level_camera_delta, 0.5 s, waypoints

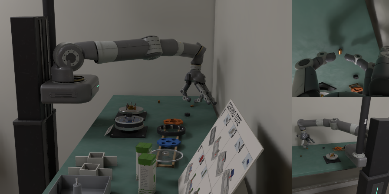R 254 490 2064, -9 98 -15, 74 -3 -67, 23, tips 0 -25 158, 30 122 159, 0 22 160, -30 124 157. Base. Camera 519, 0 22 98, 100 0 0

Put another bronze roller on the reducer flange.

R501522500500500500499t500500500i500503497m500500500r500500500 B500500500
